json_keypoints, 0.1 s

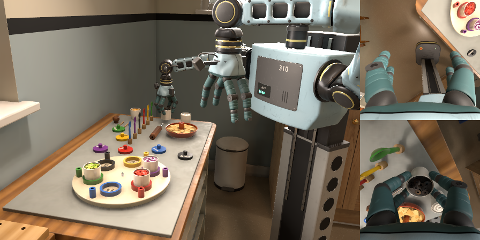R 193 -654 72, 0 0 -100, -97 -25 0, 33, tips 18 -24 130, 19 25 131, -19 26 130, -19 -26 131. L 411 139 334, 0 0 -100, 0 -100 0, 112, tips 19 66 131, 19 -66 131, -19 -66 131, -19 66 131. Base. Camera 854 746 561, -44 -83 -33, -89 46 2
{"right": {"points": [192.4, -654.4, 191.7, 218.5, -647.5, 71.8, 167.3, -660.5, 71.5], "thumb": [18.5, -24.4, 130.3], "index": [18.6, 24.6, 130.6], "middle": [-18.6, 25.6, 130.4], "ring": [-18.6, -25.7, 130.7]}, "left": {"points": [411.7, 138.8, 454.5, 411.4, 73.3, 334.3, 411.4, 205.0, 334.7], "thumb": [18.6, 66.1, 131.0], "index": [18.6, -66.1, 131.0], "middle": [-18.6, -66.1, 131.0], "ring": [-18.6, 66.1, 131.0]}, "base": [0.0, 0.0, 0.000]}

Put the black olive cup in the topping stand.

{"right": {"points": [211.1, -619.2, 217.8, 230.1, -614.3, 97.9, 192.8, -623.2, 97.7], "thumb": [18.2, -15.3, 128.1], "index": [18.6, 9.3, 126.2], "middle": [-18.6, 9.9, 126.0], "ring": [-18.6, -9.8, 126.2]}, "left": {"points": [411.6, 139.2, 454.5, 411.2, 73.5, 334.5, 411.2, 205.2, 334.6]}}
